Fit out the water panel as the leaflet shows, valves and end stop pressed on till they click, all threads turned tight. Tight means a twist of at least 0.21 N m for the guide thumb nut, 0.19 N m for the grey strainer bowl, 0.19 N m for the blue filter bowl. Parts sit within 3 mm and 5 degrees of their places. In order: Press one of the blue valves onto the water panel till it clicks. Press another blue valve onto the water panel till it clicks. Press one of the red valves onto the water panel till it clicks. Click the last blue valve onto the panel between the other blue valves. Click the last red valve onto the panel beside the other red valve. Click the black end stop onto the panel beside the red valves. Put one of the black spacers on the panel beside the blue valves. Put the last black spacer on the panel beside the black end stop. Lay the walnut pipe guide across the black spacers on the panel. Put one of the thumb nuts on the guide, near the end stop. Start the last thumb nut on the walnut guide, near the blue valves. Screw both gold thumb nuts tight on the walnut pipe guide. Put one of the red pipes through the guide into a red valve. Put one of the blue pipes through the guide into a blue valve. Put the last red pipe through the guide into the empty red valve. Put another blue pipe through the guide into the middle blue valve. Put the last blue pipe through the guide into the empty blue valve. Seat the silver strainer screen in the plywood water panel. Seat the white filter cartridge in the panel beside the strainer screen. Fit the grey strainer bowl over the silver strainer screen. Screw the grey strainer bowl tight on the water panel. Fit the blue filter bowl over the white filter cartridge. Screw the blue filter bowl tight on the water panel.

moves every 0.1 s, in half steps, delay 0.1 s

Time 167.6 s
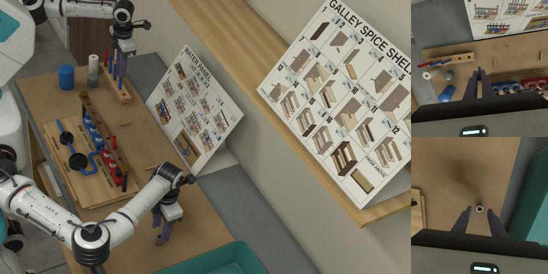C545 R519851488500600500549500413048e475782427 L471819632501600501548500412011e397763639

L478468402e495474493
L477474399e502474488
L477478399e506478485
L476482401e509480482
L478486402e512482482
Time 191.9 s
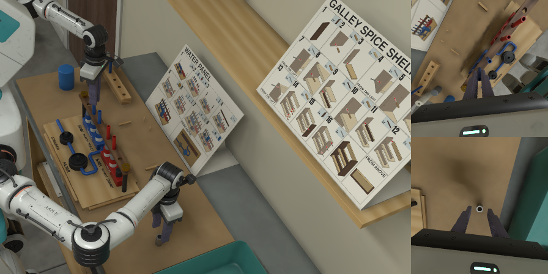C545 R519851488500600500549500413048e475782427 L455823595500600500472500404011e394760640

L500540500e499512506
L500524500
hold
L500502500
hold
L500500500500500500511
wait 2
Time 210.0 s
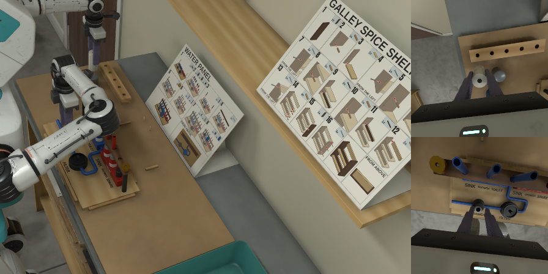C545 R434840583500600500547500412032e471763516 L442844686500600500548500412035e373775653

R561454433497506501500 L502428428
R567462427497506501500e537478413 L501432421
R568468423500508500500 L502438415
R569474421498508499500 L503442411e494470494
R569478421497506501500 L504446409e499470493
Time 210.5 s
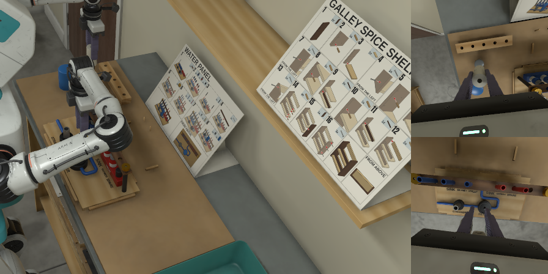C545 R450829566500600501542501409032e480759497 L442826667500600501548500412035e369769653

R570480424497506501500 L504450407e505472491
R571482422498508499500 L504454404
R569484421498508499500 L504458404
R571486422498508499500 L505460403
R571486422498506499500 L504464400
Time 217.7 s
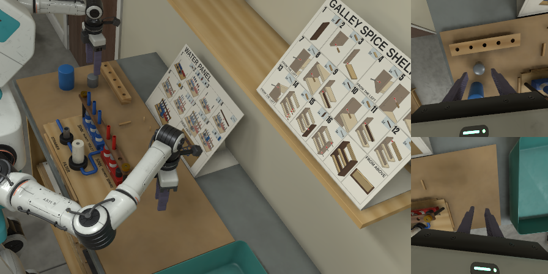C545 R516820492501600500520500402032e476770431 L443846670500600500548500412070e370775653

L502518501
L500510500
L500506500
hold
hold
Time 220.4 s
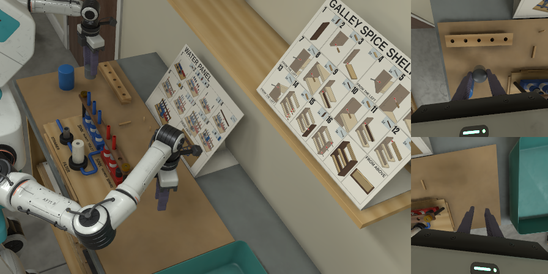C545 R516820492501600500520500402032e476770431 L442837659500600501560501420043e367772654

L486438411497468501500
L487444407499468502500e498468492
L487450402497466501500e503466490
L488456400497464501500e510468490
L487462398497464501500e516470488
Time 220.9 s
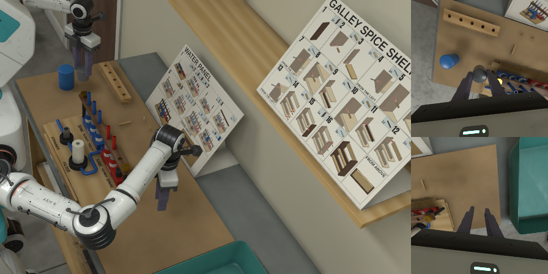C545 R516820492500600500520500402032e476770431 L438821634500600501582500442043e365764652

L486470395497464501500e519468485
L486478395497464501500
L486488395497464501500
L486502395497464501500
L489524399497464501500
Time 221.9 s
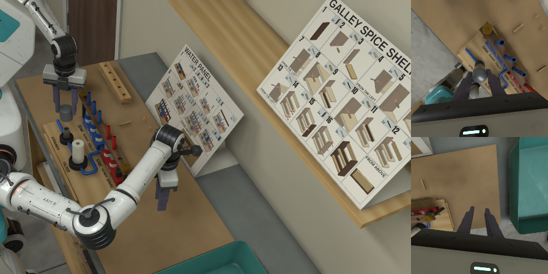C545 R516820492501600500520500402032e476770431 L432831586500600501600500497043e383753642

L500536496
L501522498
L500514500
L500508500
hold
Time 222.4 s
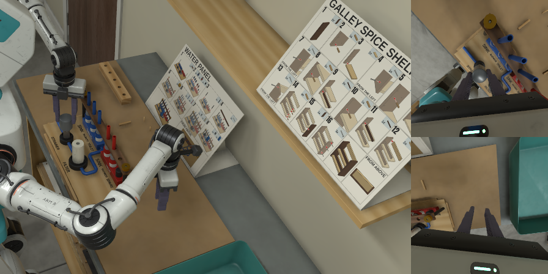C545 R516820492501600500520500402032e476770431 L432837586500600500600500497043e385755643

hold
L500506500
L499514502
L499526502
L502536501
L500540500
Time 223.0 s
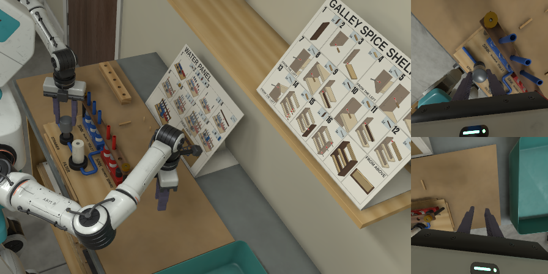C545 R516820492501600500520500402032e476770431 L432841586500600500600500497043e386758643

L500538500e510510498
L500524500
hold
hold
L500504500500546500500
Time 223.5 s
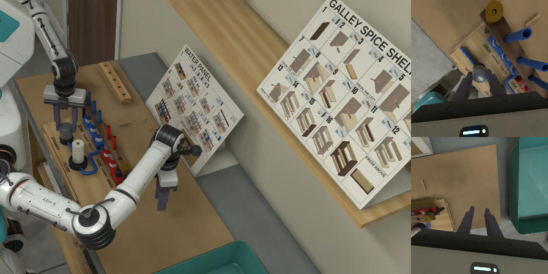C545 R516820492501600500520500402032e476770431 L432847586500600500600500497043e388759643

L500504500500592500500
L500504500500608500500e502516505
L500504500500610500500
L500504500500610500500e500512504
L500504500500610500500
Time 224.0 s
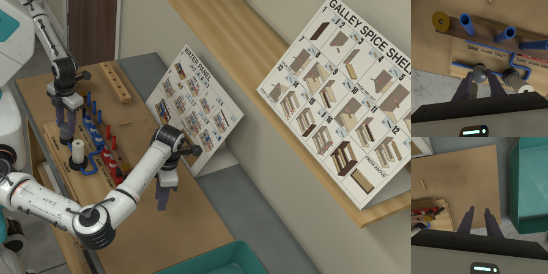C545 R516820492501600500520500402032e476770431 L432847586500600500571500429043e388763644

L500504500500610500500
L499504502500608500500e501512503
L499502502500608500500
L499502502500610500500
L499502502500610500500e502512501
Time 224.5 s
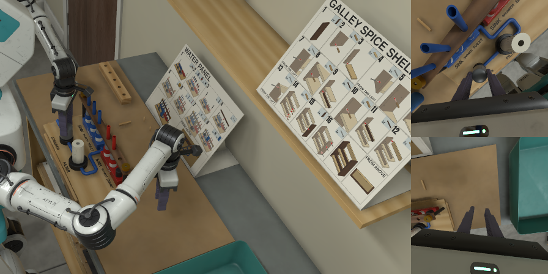C545 R516820492501600500520500402032e476770431 L432848586500600500475500403043e388766645

L499502502500610500500
L501502503500610500500
L501502503500610500500e499506502
L501502503500610500500
L501502503500610500500
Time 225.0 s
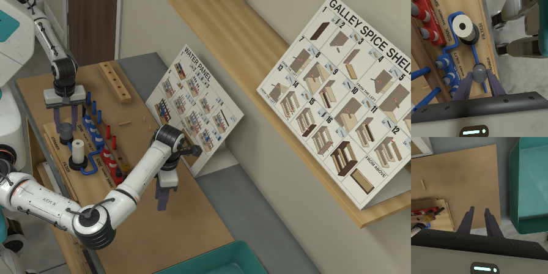C545 R516820492501600500520500402032e476770431 L432848586500600500401500484043e388769646

L501502503500610500500
L501502503500608500500e499506502
L501502503500608500500
L501502503500610500500
L501502503500610500500e498508504
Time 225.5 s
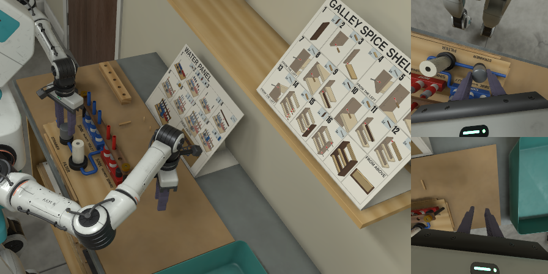C545 R516820492501600500520500402032e476770431 L431848586500600500428500570043e388771647

L501502503500610500500
L504502502500610500500
L502502501500608500500e502506501
L502500501500608500500
L502500501500602500511
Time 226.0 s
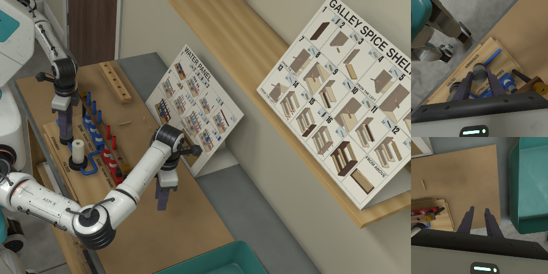C545 R516820493501600500520500402032e476770431 L431848586500600500534500594043e389774647

L502500501500562500500
L502500501500522500500
hold
hold
hold
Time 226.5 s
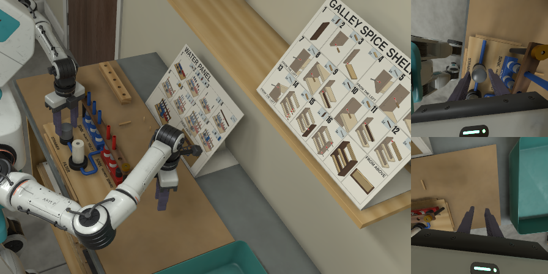C545 R516820492501600500520500402032e476770431 L432848586500600500568500574054e389775647

L500500500500492500500
L500500500500456500500e497492501
L500500500500418500500
L500500500500400500500
L500500500500398500500e498490499
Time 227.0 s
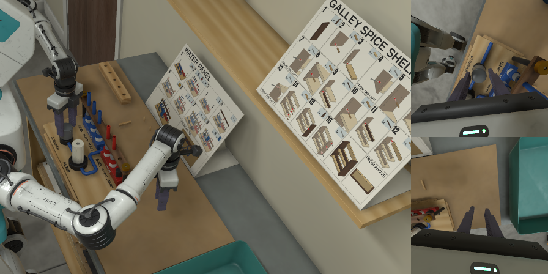C545 R516820492501600500520500402032e476770431 L432848586500600500531500595054e388774647

L500500500500398500500
L500500500500398500500
L500500500500398500500e502492496
L500500500500398500500
L498500499500400500500
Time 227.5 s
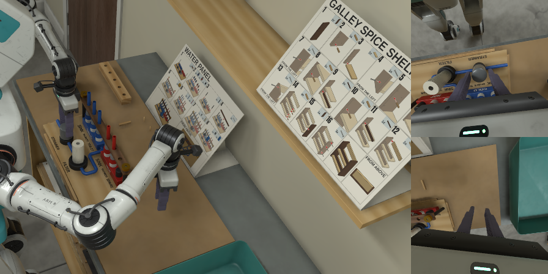C545 R516820493501600500520500402032e476770431 L432848586500600500446500584054e388772647

L500500500500400500500e499486497
L500500500500398500500
L500500500502398501500
L500500500500398500500
L500500500500398500500e499490497
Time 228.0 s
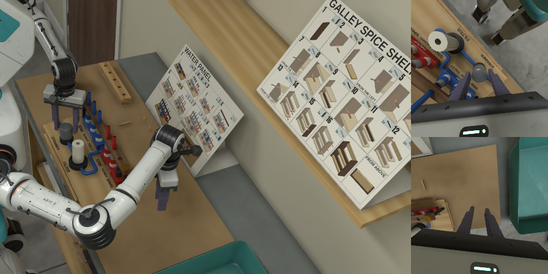C545 R516820492501600500520500402032e476770431 L432848586500600500400500502054e388770646

L500500500500398500500
L500500500500398500500
L500500500499398502500e502490496
L500500500499400502500
L500500500500400500500
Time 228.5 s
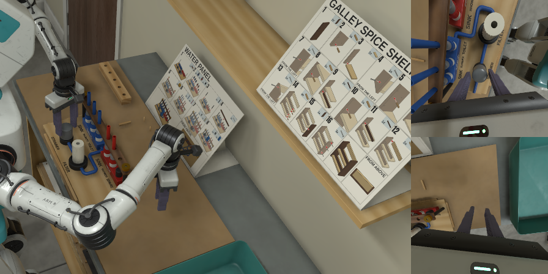C545 R516820493501600500520500402032e476770431 L432848586500600500443500418054e388767646

L500500500500398500500e501488494
L500500500500398500500
L500500500500398500500
L500500500500398500500e500486496
L500500500500398500500
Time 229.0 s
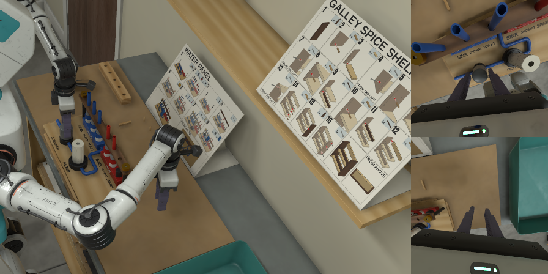C545 R516820492501600500520500402032e476770431 L432848586500600500537500407054e388765645

L500500500500398500500
L500500500500398500500e497484496
L500500500500400500500
L500500500500406500500
L500500500500442500500
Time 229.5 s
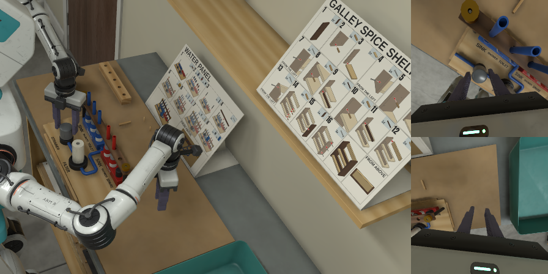C545 R516820492501600500520500402032e476770431 L432848586500600500598500479054e388760644

L500500500500480500500
hold
hold
L500500500500502500460
L500500500500502500460
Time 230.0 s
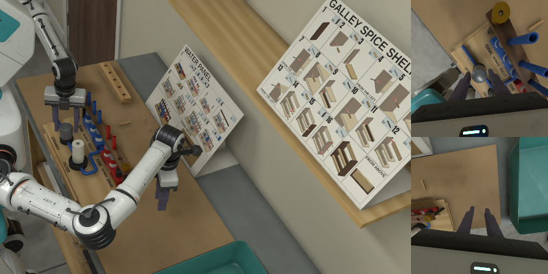C545 R516820492501600500520500402032e476770431 L432848586500600500600500505054e388760643

L500500500500500500460
hold
hold
hold
hold
L502500501500500500460
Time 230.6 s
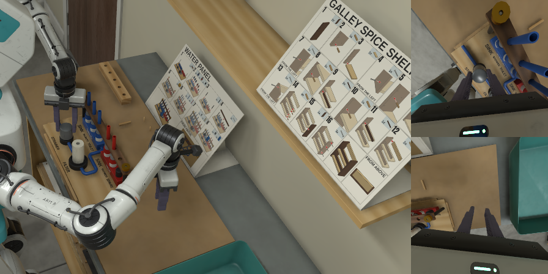C545 R516820492501600500520500402032e476770431 L432848586500600500600500505043e388760643

L500500500500508500490
L500500500500544500490
L500500500500582500490e501508503
L500500500498598499500
L500500500500602500500e500510504
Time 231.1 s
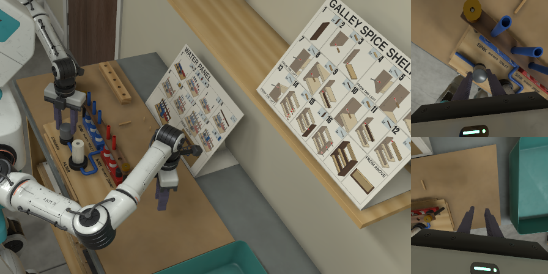C545 R516820492501600500520500402032e476770431 L432848586500600500593500463043e388761644

L500500500500602500500
L500500500500602500500
L500500500500602500500e497506505
L500500500500602500500
L499498502500602500500
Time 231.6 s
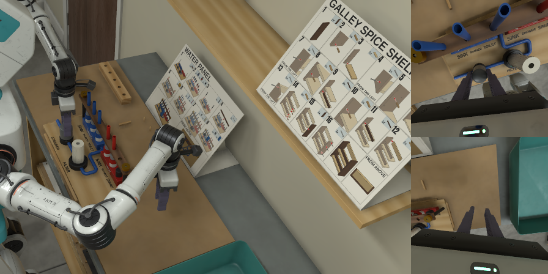C545 R516820492501600500520500402032e476770431 L432848586500600500521500402043e388764645

L499498502500602500500
L499498502500602500500e498508504
L499498502500602500500
L499498502500602500500
L499498502500602500500e499506502
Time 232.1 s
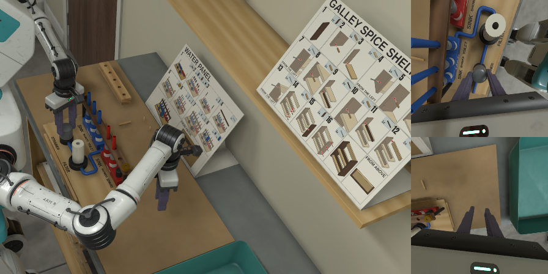C545 R516820492501600500520500402032e476770431 L432848586500600500430500428043e388767646

L501498503500604500500
L501498503500604500500
L501498503500602500500e500506500
L501498503500602500500
L501498503500602500500
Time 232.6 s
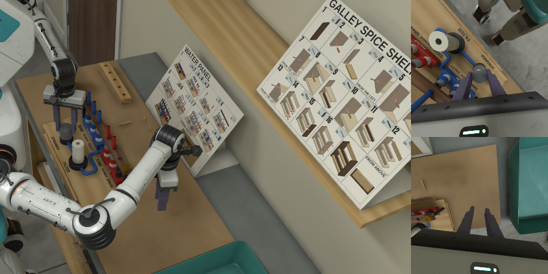C545 R516820492501600500520500402032e476770431 L432848586500600500402500519043e388770646

L501498503500602500500e500504500
L501498503500602500500
L503498504500602500500
L503498504500600500500
L503498504500600500500e500502500
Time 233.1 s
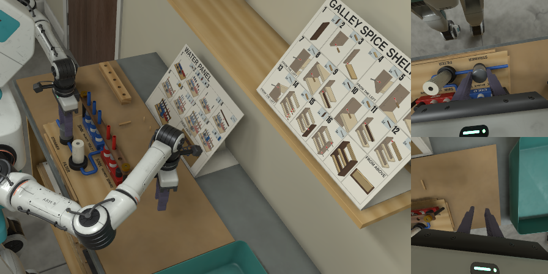C545 R516820492501600500520500402032e476770431 L431848586500600499462500592043e388773647

L504496502500602500500
L504496502501602498500
L502496501501602498500e499502502
L502496501500596500511
L502496501500560500500
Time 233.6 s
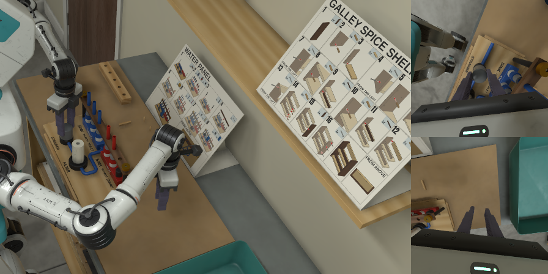C545 R516820493501600500520500402032e476770431 L431848586500600500555500584043e388774647

hold
hold
L500500500500492500500
L500500500500456500500
L500500500500418500500e497492501
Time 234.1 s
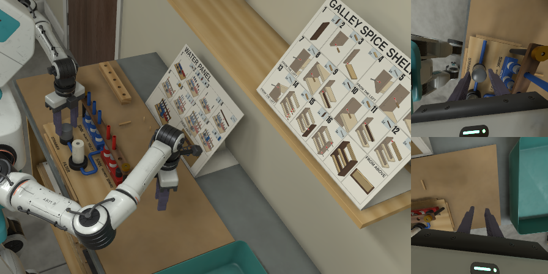C545 R516820492501600500520500402032e476770431 L432848586500600500563500578054e389775647

L500500500500402500500
L500502500500398500500
L500502500500398500500e502492496
L498500499500398500500
L498498499500398500500
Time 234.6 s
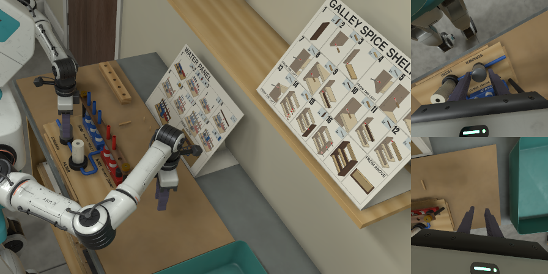C545 R516820492501600500520500402032e476770431 L432848586500600500464500593054e388773647

L500500500500398500500e498490499
L500500500500398500500
L500500500500398500500
L500500500500400500500e503490495
L500500500500400500500
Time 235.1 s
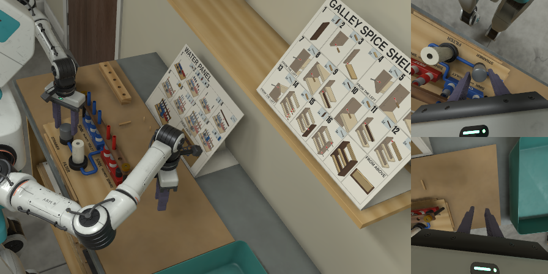C545 R516820492501600500520500402032e476770431 L432848586500600500405500532054e388771647

L500500500500398500500
L500500500500398500500e503490495
L500500500500398500500
L500500500499398502500
L500500500499398502500e499486497
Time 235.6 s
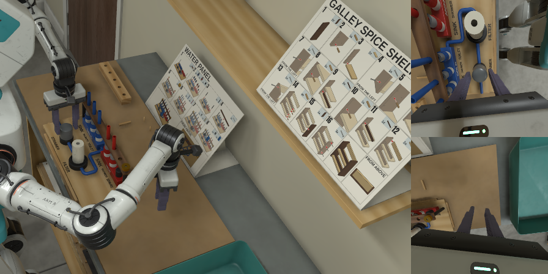C545 R516820492501600500520500402032e476770431 L432848586500600500427500431054e388768646

L500500500500398500500
L500500500500398500500
L500500500500400500500
L500500500500400500500e501486494
L500500500500398500500
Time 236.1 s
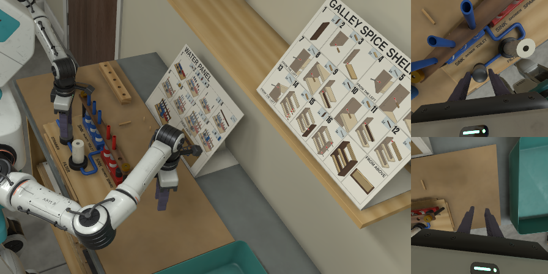C545 R516820493501600500520500402032e476770431 L432848586500600500516500401054e388765645

L500498500500398500500
L500500500500398500500e500486496
L500500500500398500500
L500500500500398500500
L500500500500398500500e499488497
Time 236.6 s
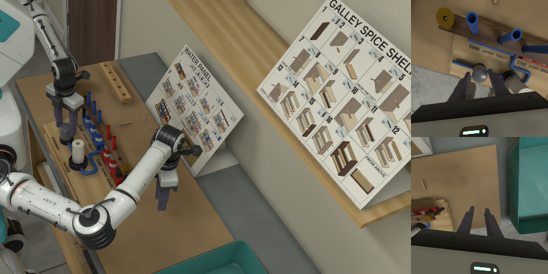C545 R516820492501600500520500402032e476770431 L432848586500600500587500450054e388762644

L500500500498406499500
L500500500498442499500
hold
L500500500500498500500
hold
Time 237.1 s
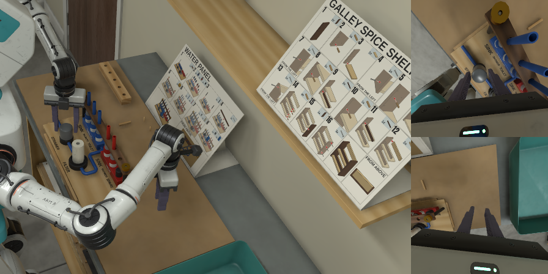C545 R516820492501600500520500402032e476770431 L432848586500600500600500504054e388760644

L500500500500500500460
L500500500500500500460
L500500500500500500460
L500500500500500500460
L501500498500508500490
L501500498500544500490e503502499
L500500500500582500490
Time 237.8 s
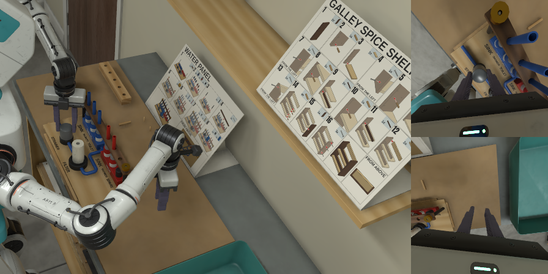C545 R516820492501600500520500402032e476770431 L432848586500600500600500502043e388760644

L500500500500600500500
L500500500500602500500e501508503
L500500500500602500500
L500500500500602500500
L500500500500602500500
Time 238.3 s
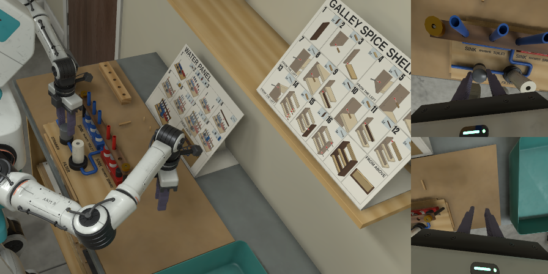C545 R516820492501600500520500402032e476770431 L432848586500600500564500423043e388763645

L500498500500602500500e498506504
L499498502500602500500
L499498502500602500500
L499498502500602500500
L499498502500602500500e499504502
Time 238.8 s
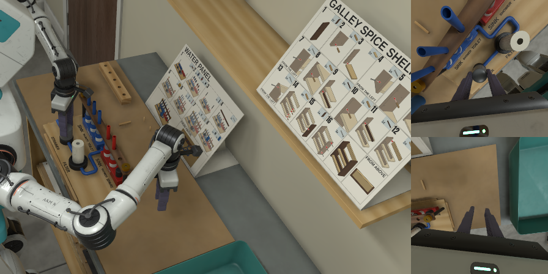C545 R516820492500600500520500402032e476770431 L432848586500600500471500404043e388767646

L499498502500602500500
L498498504500602500500
L500498504500602500500e499506502
L500498504500602500500
L500498504500600500500
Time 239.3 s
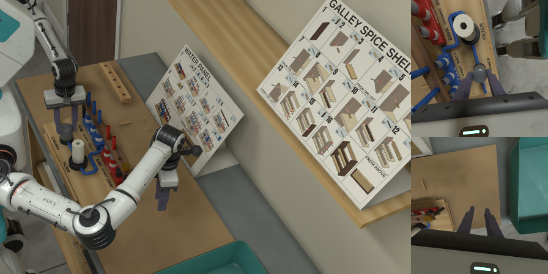C545 R516820492501600500520500402032e476770431 L432848585500600500404500471043e388769646

L500498504500600500500
L501498503500602500500e499504502
L503498504501602498500
L503498504501602498500
L503498504501602498500e500504500
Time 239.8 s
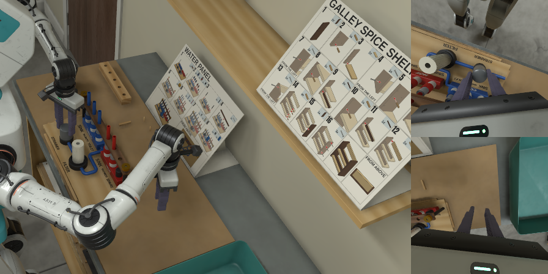C545 R516820492501600500520500402032e476770431 L431848586500600500422500563043e388772647

L503498504501602498500
L503496504500602500500
L504496502500602500500e498504504
L504496502498602499500
L504496502498602499500
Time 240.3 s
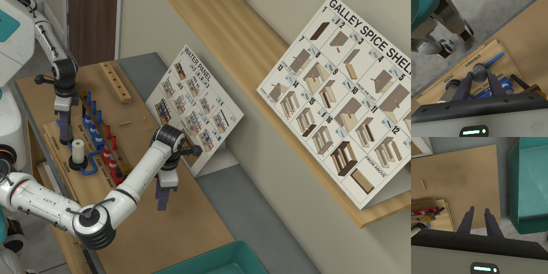C545 R516820492501600500520500402032e476770431 L431848586499600500510500600043e389774647

L504496502498594499511e497502501
L503496499498558499500
L503496499
hold
hold
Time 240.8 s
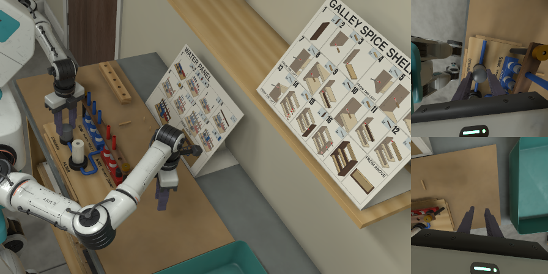C545 R516820493501600500520500402032e476770431 L431848586500600500568500573043e389775647

hold
L500500500500494500500
L500500500500458500500
L500500500500418500500
L500500500500400500500e497490501
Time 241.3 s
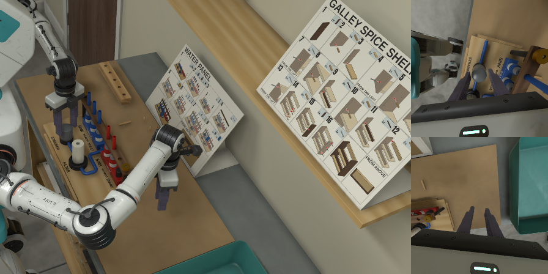C545 R516820492501600500520500402032e476770431 L432848586500600500557500582054e388775647

L500500500500398500500
L498502499500398500500
L500500500500398500500e501494498
L500500500500398500500
L500500500500398500500e498488499
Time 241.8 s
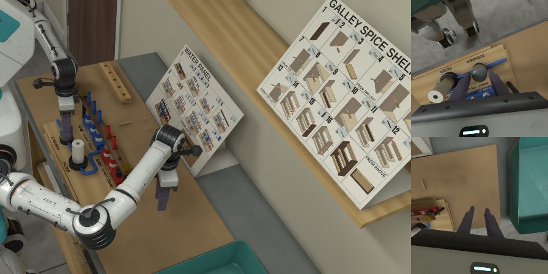C545 R516820493501600500520500402032e476770431 L432848586500600500464500593054e388773647

L500500500500400500500
L500500500500400500500
L500500500500398500500e502492496
L500500500500398500500
L500500500500398500500
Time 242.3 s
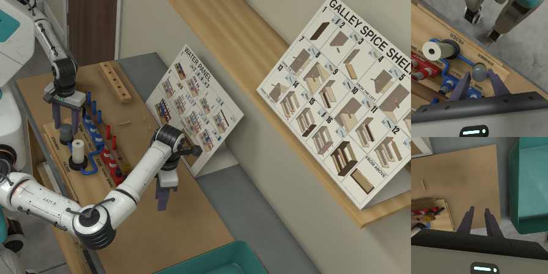C545 R516820492501600500520500402032e476770431 L432848586500600500402500522054e388770647

L500500500500398500500e499488497
L500500500500398500500
L500500500499406502500
L500500500499442502500
hold
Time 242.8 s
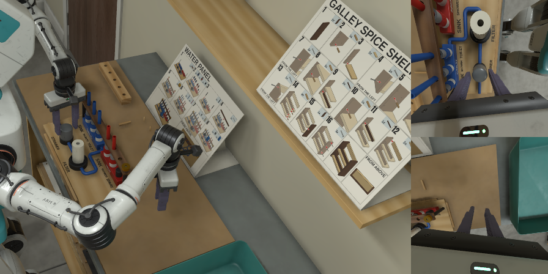C545 R516820492501600500520500402032e476770431 L432848586500600500426500433054e388768646

L498500499500498500500
L498500499500500500460
L500500500500500500460
L500500500500500500460
L500500500
